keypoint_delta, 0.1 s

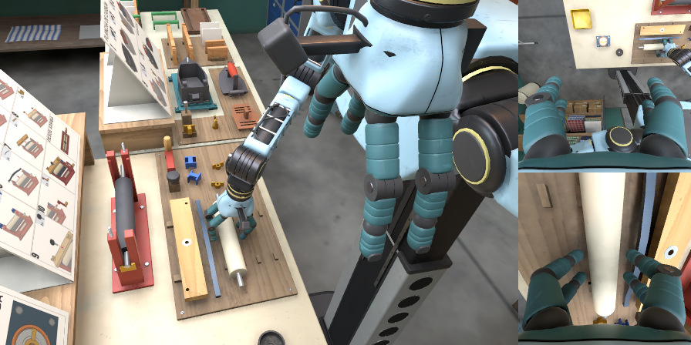R -21 799 618, -17 98 -4, -95 -18 -26, 56, tips 19 -36 131, 19 36 131, -19 36 131, -19 -36 131. L 98 218 232, 0 100 0, -22 0 98, 112, tips 19 66 131, 19 -66 131, -19 -66 131, -19 66 131. Base. Camera 1636, 5 69 72, 100 -7 0

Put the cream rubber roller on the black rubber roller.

R500502500504500502496499499t500500499i500501500m500501500r500500500 L500500500500500500500500500 B500500500
